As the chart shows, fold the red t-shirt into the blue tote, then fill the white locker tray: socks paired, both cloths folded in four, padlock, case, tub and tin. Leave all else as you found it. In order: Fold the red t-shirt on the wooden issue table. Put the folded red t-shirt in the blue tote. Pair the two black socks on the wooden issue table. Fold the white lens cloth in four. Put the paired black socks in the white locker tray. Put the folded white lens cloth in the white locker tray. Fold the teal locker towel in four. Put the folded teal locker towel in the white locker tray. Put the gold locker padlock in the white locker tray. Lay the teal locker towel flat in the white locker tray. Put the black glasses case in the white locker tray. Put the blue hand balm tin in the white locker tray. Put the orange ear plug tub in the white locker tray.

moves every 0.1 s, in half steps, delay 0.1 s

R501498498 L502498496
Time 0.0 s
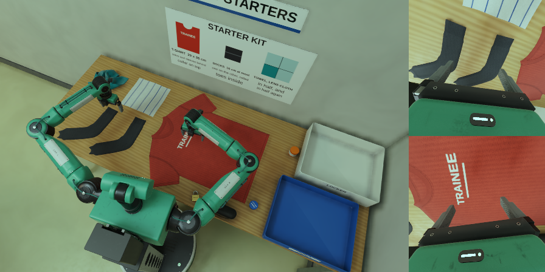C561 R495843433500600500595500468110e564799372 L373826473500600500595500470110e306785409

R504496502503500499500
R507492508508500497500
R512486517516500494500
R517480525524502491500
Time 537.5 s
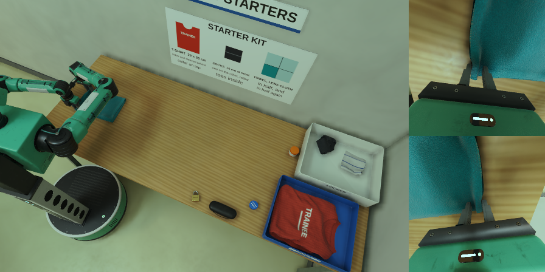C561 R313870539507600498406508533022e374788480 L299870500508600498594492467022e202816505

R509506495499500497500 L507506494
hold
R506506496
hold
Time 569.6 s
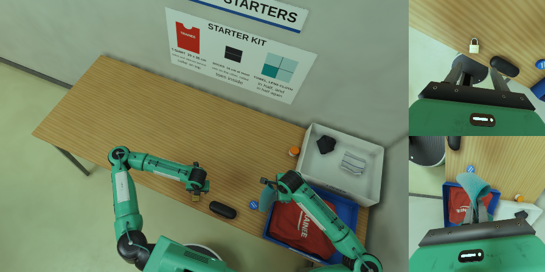C561 R594788333508599511503488599008e647751256 L502831346500600500600500493069e412780369

hold
hold
hold
hold
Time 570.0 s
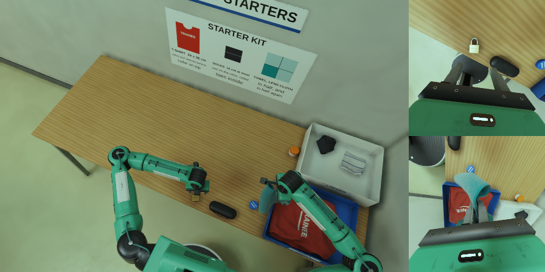C561 R594788333508599511503488599008e647751256 L502831346500600500600500493069e412780369

hold
hold
hold
hold
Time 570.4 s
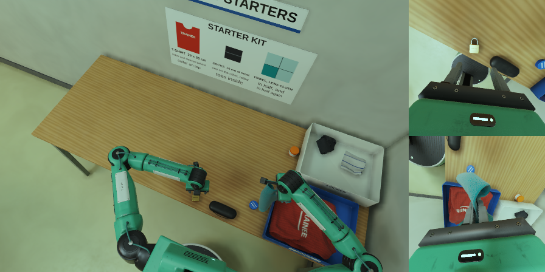C561 R594788333508599511503488599008e647751256 L502831346500600500600500493069e412780369

hold
hold
hold
hold
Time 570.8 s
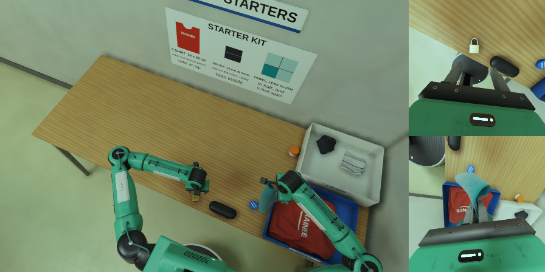C561 R594788333508599511503488599008e647751256 L502831346500600500600500493069e412780369

hold
hold
hold
hold
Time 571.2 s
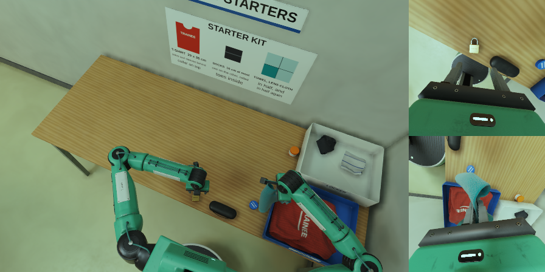C561 R594788333508599511503488599008e647751256 L502831346500600500600500493069e412780369

hold
hold
hold
hold
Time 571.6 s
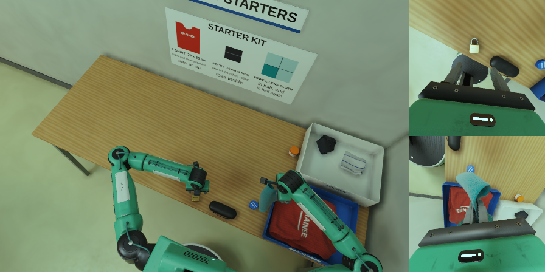C561 R594788333508599511503488599008e647751256 L502831346500600500600500493069e412780369

hold
hold
hold
R502498505502506501500 L498504499
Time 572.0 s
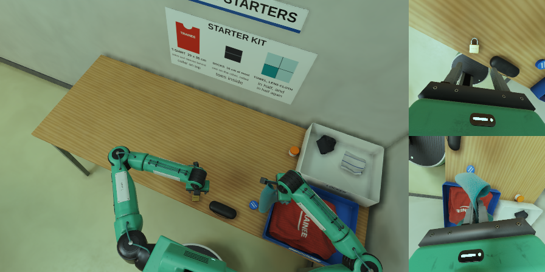C561 R594788333508599511503488599008e647751256 L502831346500600500600500493069e412780369

R506498511502512501500 L498508499
R510498522501518503500 L497516501500498500500
R512498530501524503500 L496522500500496500497
R516498536502528505500 L496526500
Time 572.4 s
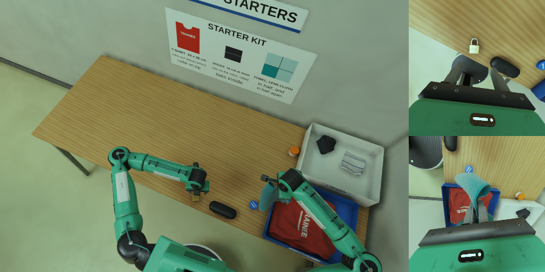C561 R596788336508599511510488599008e646751257 L502833346500600500600500494069e412781369

R516498536502530505500 L496526500500498500500
R516498536502530505500 L497528501500496500500
R516498536503530504500 L496526500
R516498536503530504500 L495526502
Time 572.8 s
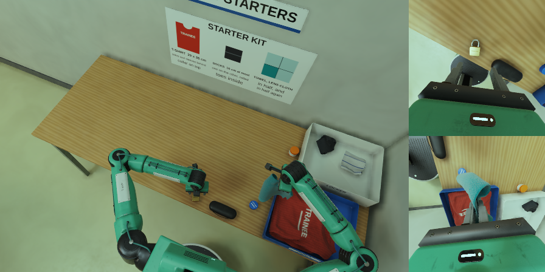C561 R599788344506599510530488595008e645752261 L502839347500600499600500496066e411784368

R516498536501530503500e486492525 L496526500502498501496
R516498536500530504500 L497526501500496500500
R516496536502530505500 L497526501501496498500
R517498534503530504500 L495526502
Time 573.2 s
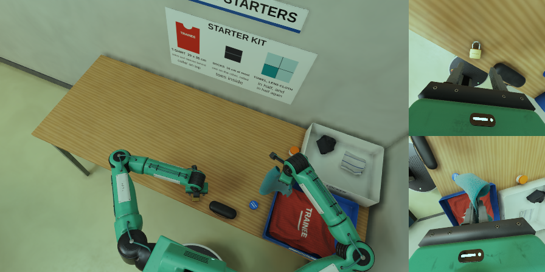C561 R603788352506599510549489586008e642751266 L501845348500600500600500498062e410787367

R516498536503530504500 L496526500500498500500
R518498537502530505500 L497526501500496500500
R518498537500530504500 L497528501500496500496
R518498537501530503500 L496528500
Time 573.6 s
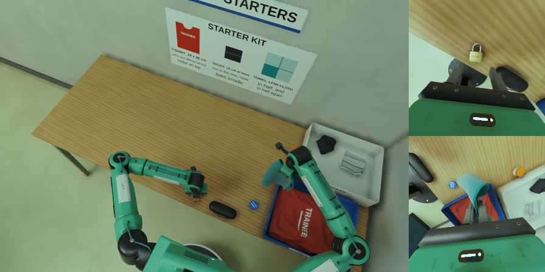C561 R607788360505599510567489574008e640751271 L500850348500600500600500500062e409790366

R516498536503530504500 L496526500502498501500e503506499
R518498537503530504500 L497524501
R519498540501530503500 L498522499500498500500
R520500542501530503500e474496537 L498524499
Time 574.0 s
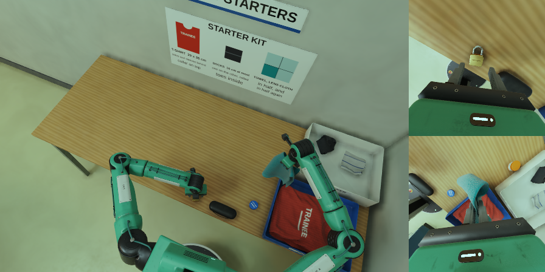C561 R611788368504599510581491558008e637751276 L500856349500600500600500502058e409792366

R520498542503530504500e474496537 L498524499
R521496541503530504500e473496534 L501522498
R520498538501528503500 L499520497
R516498532502522501500 L499516497
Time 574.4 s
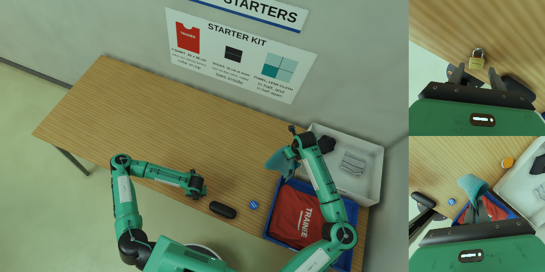C561 R615788377504599510591493540008e632750282 L500862349500600500600500502058e409795365

R510498520502516501500 L499512497
R505498509
R503498499500504500500
hold
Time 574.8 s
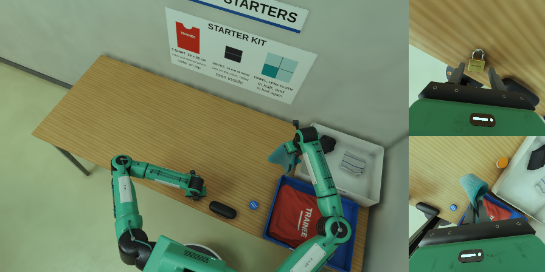C561 R618788383504599510595493530008e629750286 L500865349500600500600500502058e409797365

hold
hold
hold
hold
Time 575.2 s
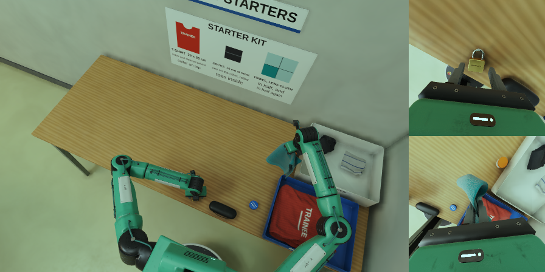C561 R618788382504599510595493530008e629751286 L500864349500600500600500502058e409796365

R499496497
hold
hold
hold
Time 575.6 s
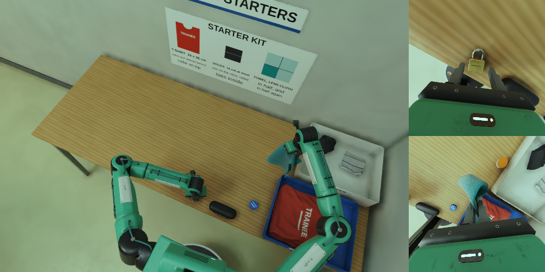C561 R618788382504599510595493530008e629750287 L500864349500600500600500502058e409796365

hold
hold
hold
hold
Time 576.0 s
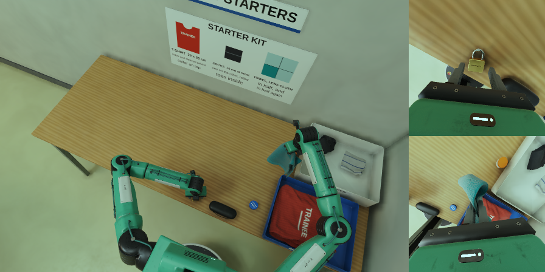C561 R618788382504599510595493530008e629750287 L500864349500600500600500502058e409796365

hold
R499498497
hold
hold
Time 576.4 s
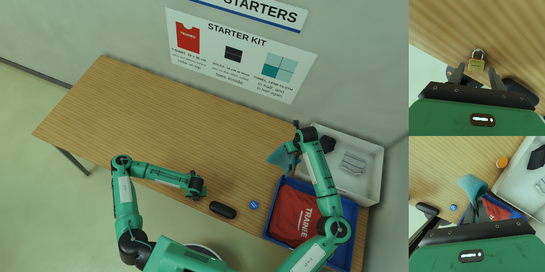C561 R618788382504599510595493530008e629750287 L500864349500600500600500502058e409796365

hold
hold
hold
hold
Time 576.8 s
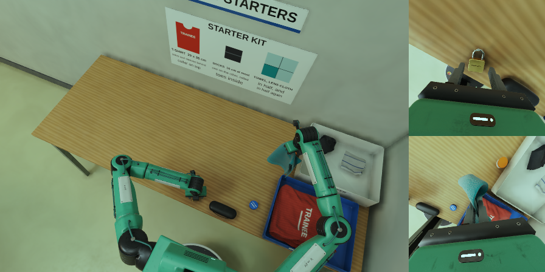C561 R618788382504599510595493530008e629750287 L500864349500600500600500502058e409796365

hold
hold
hold
hold
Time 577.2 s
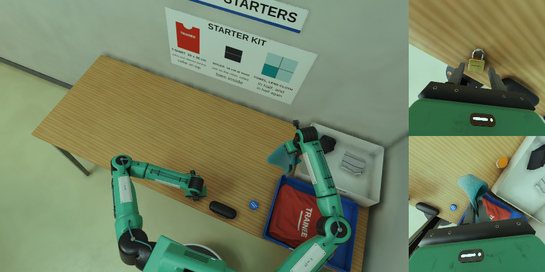C561 R618788382504599510595493530008e629750287 L500864349500600500600500502058e409796365

hold
hold
hold
hold
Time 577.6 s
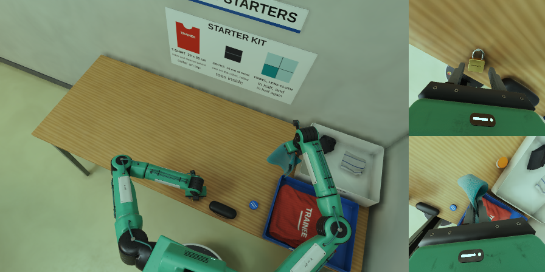C561 R618788382504599510595493530008e629750287 L500864349500600500600500502058e409796365

hold
hold
hold
hold
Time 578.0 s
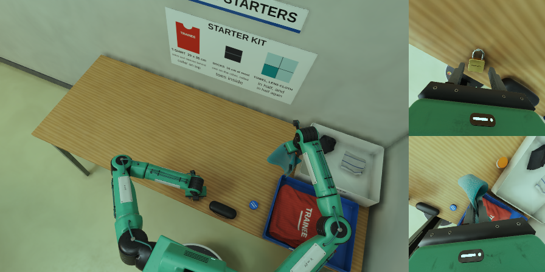C561 R618788382504599510595493530008e629750287 L500864349500600500600500502058e409796365

hold
hold
L498504499
L498510499
L499516497
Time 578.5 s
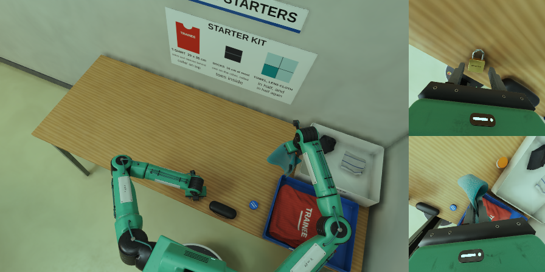C561 R618788382504599510595493530008e629750287 L500865349500600500600500502058e409797365

L501520498
L501518498
L499512497
L499504497
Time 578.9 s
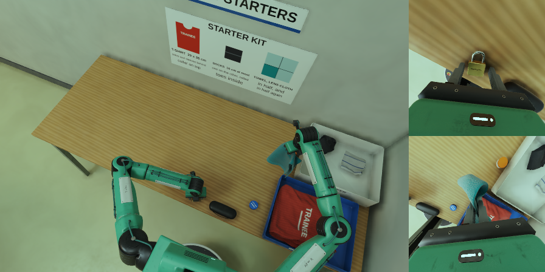C561 R618788382504599510595493530008e629750287 L500869349500600500600500502058e409799365

hold
hold
hold
L501498498500500500488
hold
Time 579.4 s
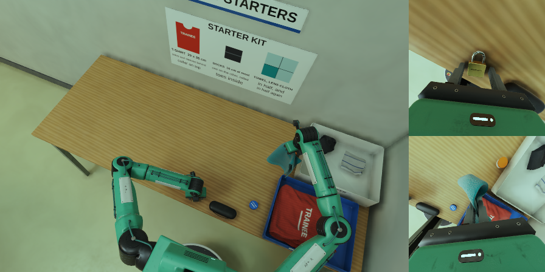C561 R618788382504599510595493530008e629750287 L500870349500600500600500502056e409799364

hold
hold
L498498499500500500490
hold
hold
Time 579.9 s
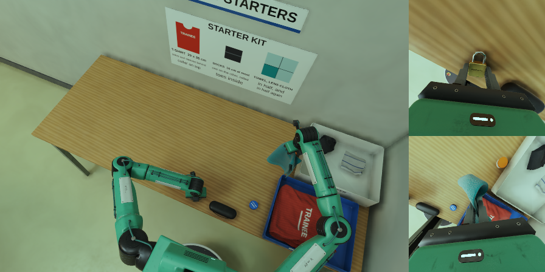C561 R618788382504599510595493530008e629750287 L500870349500600500600500502039e409799364

hold
L499500497500500500490
L499500497500500500490
L499500497500500500490
hold
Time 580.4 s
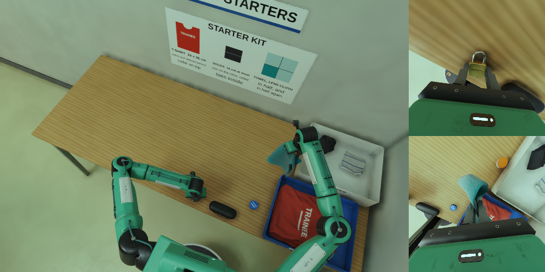C561 R618788382504599510595493530008e629750287 L500870349500600500600500502039e409799364

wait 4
L501488498
L500476500
L501458503
L501446503e501472507
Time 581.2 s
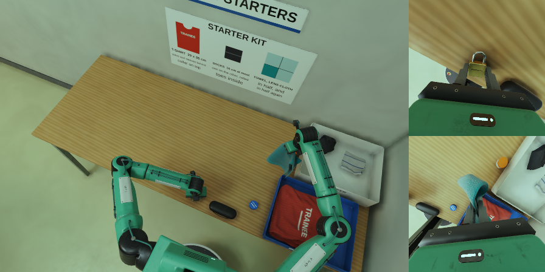C561 R618788383504599510595493530008e629750287 L500867349500600500600500502039e409798365

L501440503e503468508
L503440504e503470508
L507444510500506500500e505470509
L512448517500512500500e511472510
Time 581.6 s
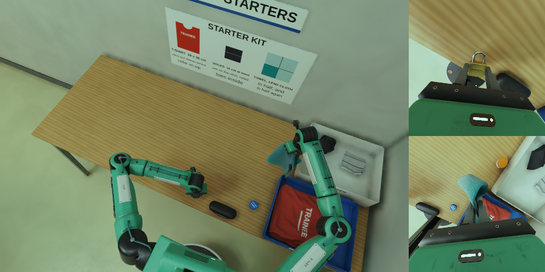C561 R618788382504599510595493530008e629750286 L501855350500600500600500502039e409792366

L519456526502522501500
L526462534502528501500
L528466539500532500500
L530466540501534498500
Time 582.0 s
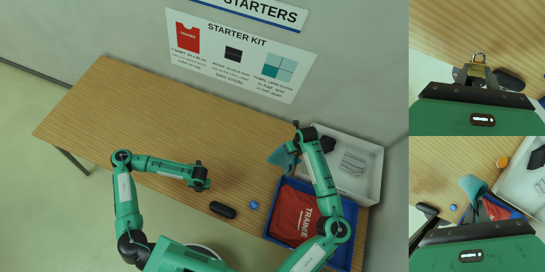C561 R618788382504599510595493530008e629750287 L505846356499600500599501485039e412787368

L530468540501534498500
L530468540500534500500
L528466539500534500500
L528466539503534499500
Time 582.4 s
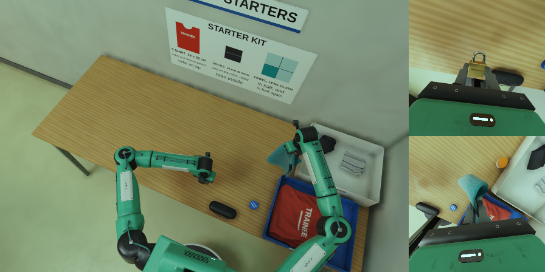C561 R618788382504599510595493530008e629750286 L511840365500600500592500461039e417783370

L530466540503534499500
L530466540500534500500
L530470540500534500500e534482507
L529474542502534501500e532482506
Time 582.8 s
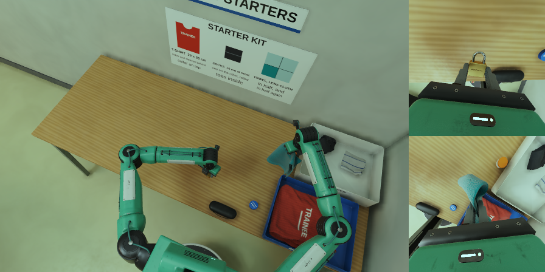C561 R618788382504599510595493530008e629750286 L517833374500600500580500440039e423780371

L531480543503534499500e537484506
L533486542500534500500
L534488545500534500500
L534488545501534498500
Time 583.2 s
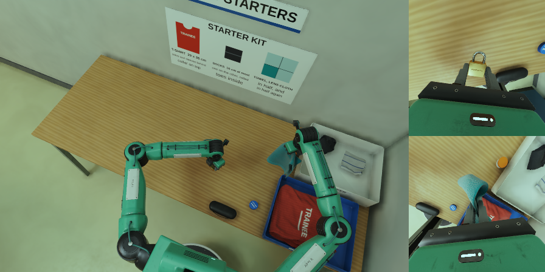C561 R618788382504599510595493530008e629751286 L524830383500600500563500422039e430777373

L533490544503534499500
L533490544503534499500
L534490545500534500500
L534490545500534500500
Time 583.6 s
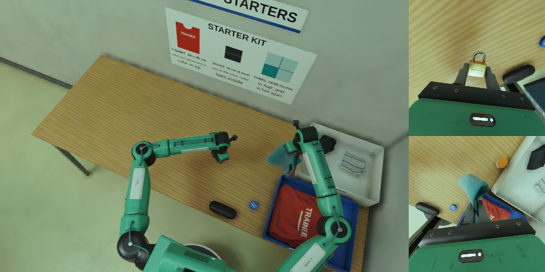C561 R618788382504599510595493530008e629750286 L532828393500600500541500409039e439776373

L535490543503534499500
L533490544503534499500
L533488544501534498500e557490496
L532490541500532500500e556486493
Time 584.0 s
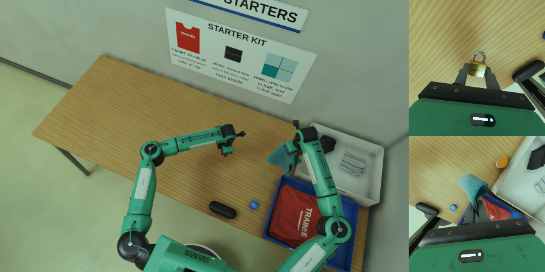C561 R618788382504599510595493530008e629750286 L539827403500600500518500402039e449775373

L525492532502526501500e552492493
L517496521503518499500
L508492511
L499498502500502500500
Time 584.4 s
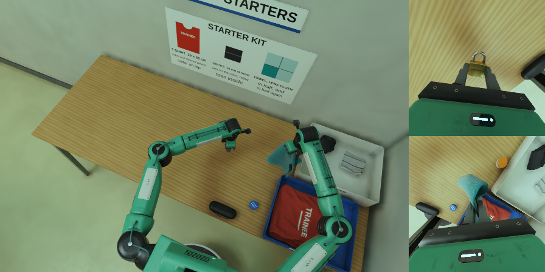C561 R618788382504599510595493530008e629750286 L544826409500600500501500400039e457773372

hold
hold
hold
hold
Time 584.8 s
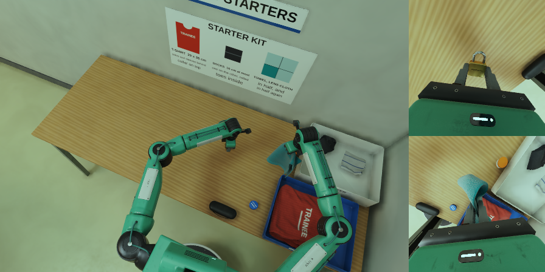C561 R618788382504599510595493530008e629750286 L544826409500600500501500400039e458773372

hold
hold
hold
hold
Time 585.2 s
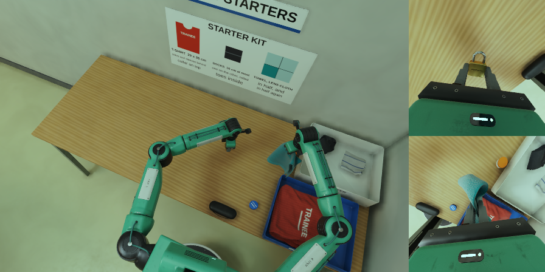C561 R618788382504599510595493530008e629750286 L544826409500600500501500400039e458773372

hold
hold
hold
hold
hold
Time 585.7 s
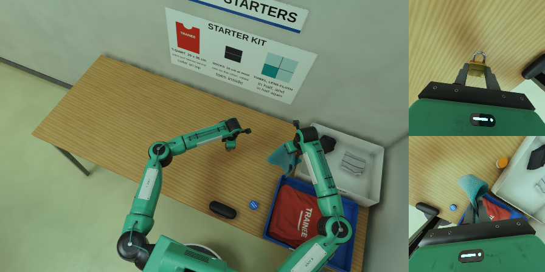C561 R618788382504599510595493530008e629750286 L544826409500600500501500400039e458773372

hold
hold
B504499496
B512497490
B520495482
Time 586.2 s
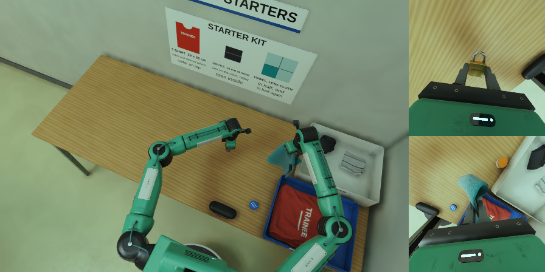C561 R619788382504599510595493529008e629750286 L545826409500600500500500400039e459773372

L504502502 B527493476
B534491470
B540489465
B545487460
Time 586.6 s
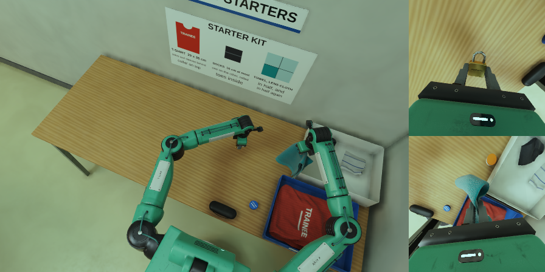C561 R635788382505599509597493523008e639750286 L563826414500600500494500400039e475773382

B548486457
B550486455
B551485454
B551485454
